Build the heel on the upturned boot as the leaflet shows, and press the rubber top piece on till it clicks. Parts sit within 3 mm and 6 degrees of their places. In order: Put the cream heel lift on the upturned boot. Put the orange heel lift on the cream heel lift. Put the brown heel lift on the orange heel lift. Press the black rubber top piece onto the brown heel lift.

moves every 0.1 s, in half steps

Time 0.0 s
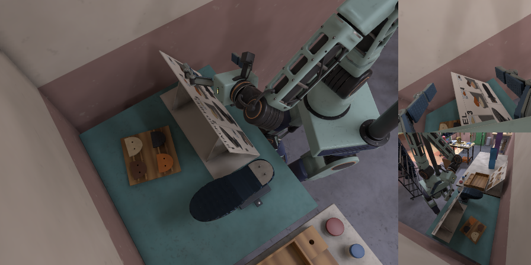C567 R499693384459543580591519536138e585609369

hold
R500494500
R500480500e502482500
R500464500e500464500
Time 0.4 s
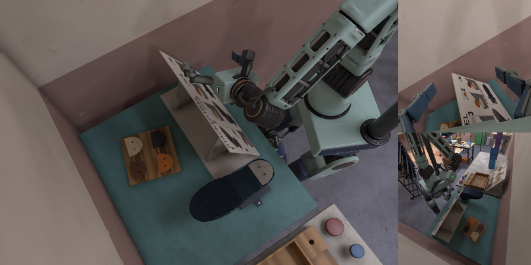C567 R499689384459543580591519536138e586608369

R500454500e502456502
R500450500e503458504
R500456500e502458502
R500468500e495460495
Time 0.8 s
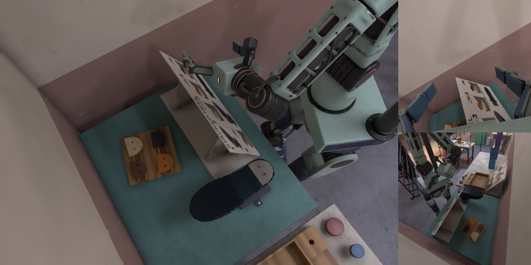C567 R499680384459543580591519536138e586599370

R500484500e493470493
hold
hold
hold
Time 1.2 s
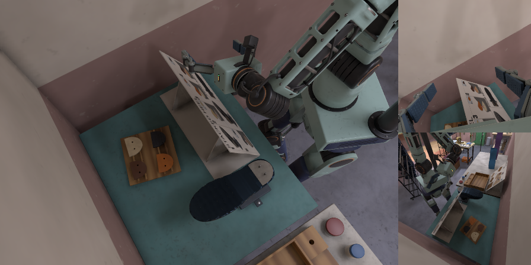C567 R499679384459543580591519536138e585595369

hold
hold
B500498503
B499492510
B499486519
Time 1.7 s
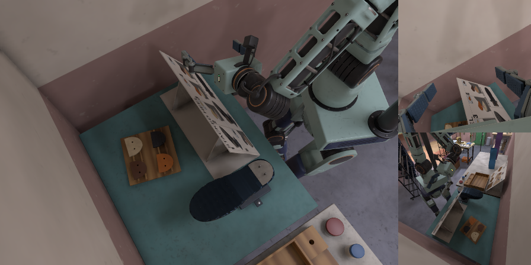C567 R499678383458543580591519537138e585595370

B499480526
B499475533
B499470539
B498467542
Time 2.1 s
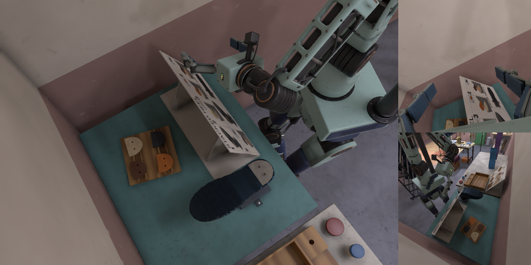C567 R498678384451543576587519546138e585595379

B498466544
B499465546
B499466545
B499468542
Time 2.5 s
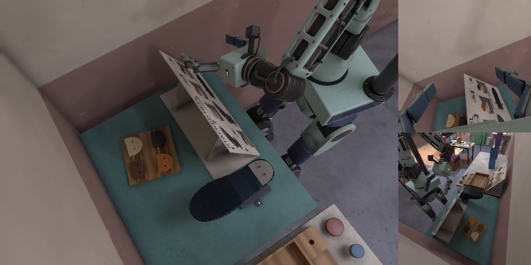C567 R496678385441543568580519557138e583595392

B499471538
B499475533
B499481526
B499487518
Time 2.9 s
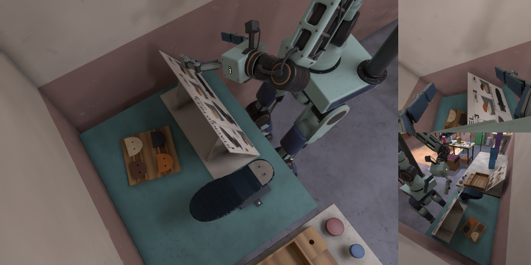C567 R495678386434543562574519565138e581595401

B499493509
hold
hold
hold
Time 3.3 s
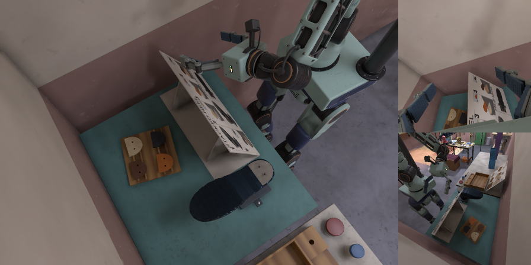C567 R495678386433543561572519566138e580595402

hold
hold
R491508495500500500460
R481516490500498500460
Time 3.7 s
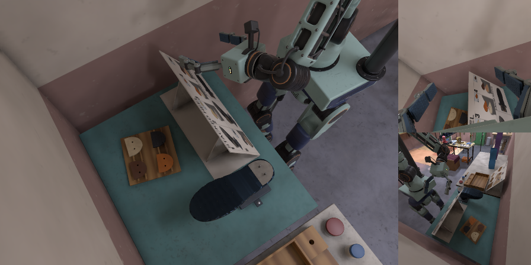C567 R494679385433543561572519566132e580595401

R465528484499492497461
R455536478498486495500
R446544474496480491500
R440550468495472488500
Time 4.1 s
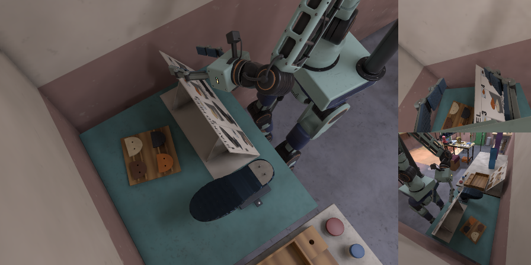C567 R483688380429548552565517574097e575596396

R438552467496468486500
R442550469497466485500
R440552468495464484500
R437554469495464484500
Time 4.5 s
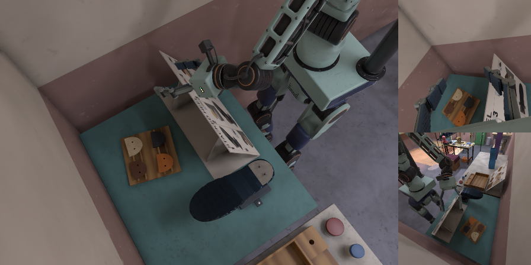C567 R470699373425557533547512587097e570598393

R438554467498466483500
R438556467499466484500
R440560468499466484500
R442564472499466484500
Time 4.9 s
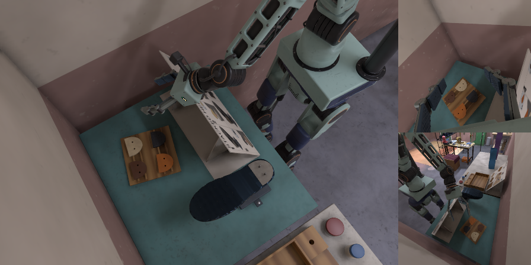C567 R456712366427566515526507596097e561601389

R444566473499466484500
R449570473502466483500
R451576477502466483500
R455576478501466485500
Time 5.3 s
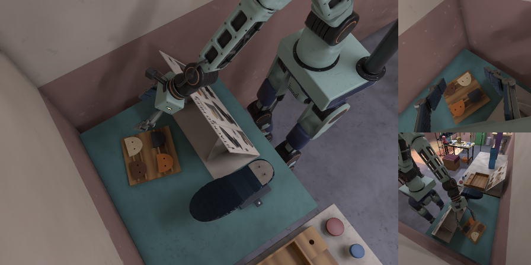C567 R445728361434575499503504600097e548608384

R457576482503466486500
R464576483505466487500
R465582484505464487500
R467586485505466487500
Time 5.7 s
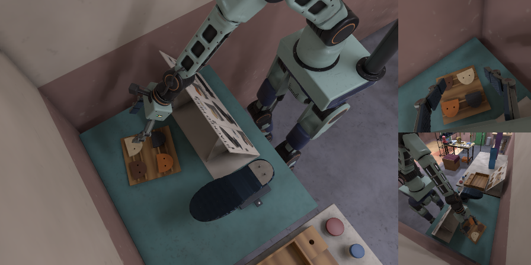C567 R438744358443581488481501598097e531618385

R470582489506472489500
R475574487504478493500
R480560492502486496500
R484546496501492498500
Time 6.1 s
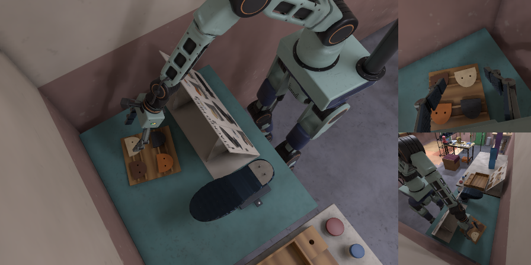C567 R432761356450585482465500594097e519630387

R491528495
R496514495
R496504500
hold
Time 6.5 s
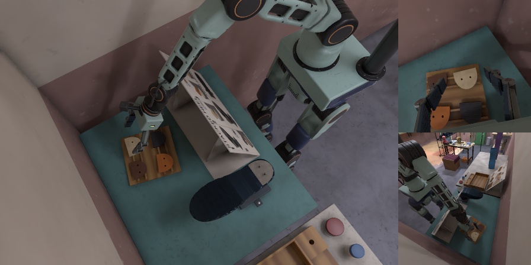C567 R431764356451585482465500594097e516634388

hold
hold
R496510498500500500492
R491520495
R488532493
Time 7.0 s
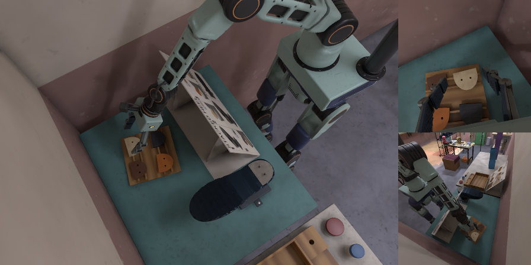C567 R430766355451585482465500594089e515636387

R484536492498502499500
R486538493
R489534494
R495526497
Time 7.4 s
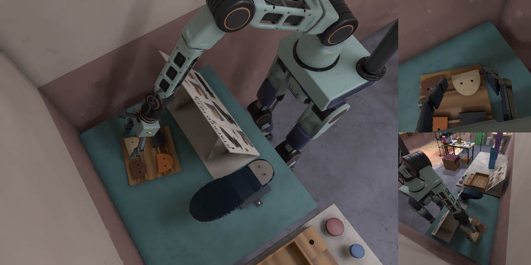C567 R428774354451585482465501594089e510643387

R497518501
hold
hold
hold
